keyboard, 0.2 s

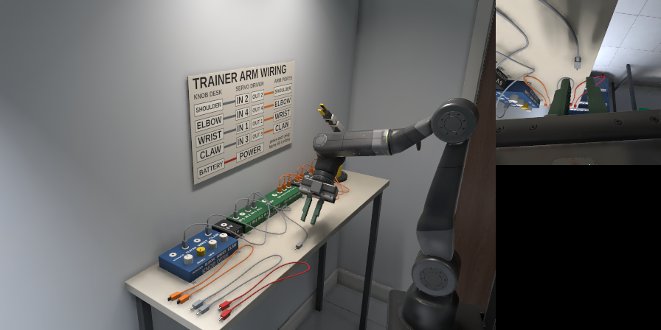R 183 566 1077, -37 79 -50, 87 11 -48, 21. Base. Camera 1463, 0 34 94, 100 1 0

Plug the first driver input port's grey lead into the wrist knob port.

> a6 f19 s7 k6 e4 l1
